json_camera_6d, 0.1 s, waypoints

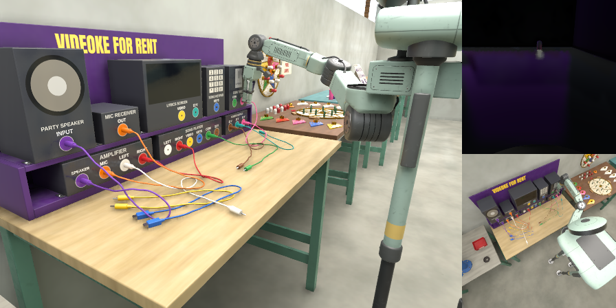R 80 -256 1442, -15 91 39, 53 -26 81, 13. Base. Camera 369, 1 -95 -31
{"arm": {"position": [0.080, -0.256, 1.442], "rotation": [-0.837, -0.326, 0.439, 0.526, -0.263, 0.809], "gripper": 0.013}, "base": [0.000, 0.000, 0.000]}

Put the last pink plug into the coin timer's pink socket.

{"arm": {"position": [0.081, -0.256, 1.441], "rotation": [-0.837, -0.325, 0.440, 0.527, -0.263, 0.809], "gripper": 0.038}, "base": [0.000, -0.001, 0.000]}
